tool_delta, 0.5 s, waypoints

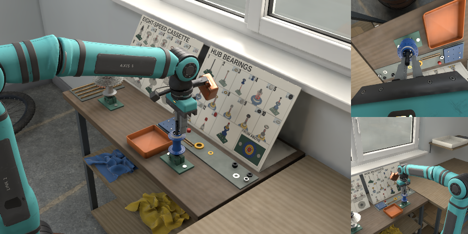R 16 737 1083, 0 100 0, -51 0 86, 14. Camera 873, 0 54 84, 100 0 0

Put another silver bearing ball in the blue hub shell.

R454576503501500561500
